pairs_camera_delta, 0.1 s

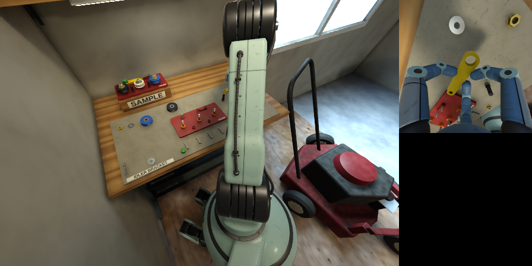R 182 -237 818, 0 60 80, 53 68 -51, 23, tips 0 -25 132, 13 11 130, -14 10 130. Base. Camera 574, 0 -60 -80

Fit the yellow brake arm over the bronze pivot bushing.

position x=-34 y=+10 z=-20 rotation rx=-0.5 ry=-11.1 rz=-14.8 grip=-15 thumb thumb_x=+0 thumb_y=+9 thumb_z=-5 index index_x=-1 index_y=-9 index_z=-3 middle middle_x=+3 middle_y=-7 middle_z=-3 | base forward=+0 left=+0 turn_left=+0.0
